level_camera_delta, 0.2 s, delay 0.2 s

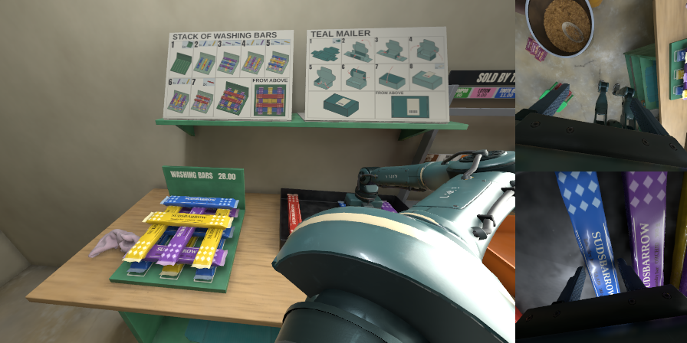R 390 479 522, 1 100 1, 99 -1 -13, 59. L -454 146 -53, 0 100 0, 57 0 82, 110. Base. Head -55 26. Camera 507, 0 44 90, 100 0 0

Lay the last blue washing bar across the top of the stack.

R500508500500500500500 L500500500 B500500500
